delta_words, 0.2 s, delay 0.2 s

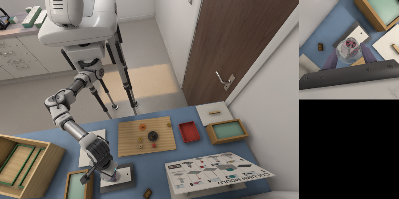R -241 725 59, -11 96 -27, -93 0 37, 59. Base. Camera 932, -5 83 55, 100 5 0

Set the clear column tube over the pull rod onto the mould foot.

R down 15 near 1 close 10 B500500500
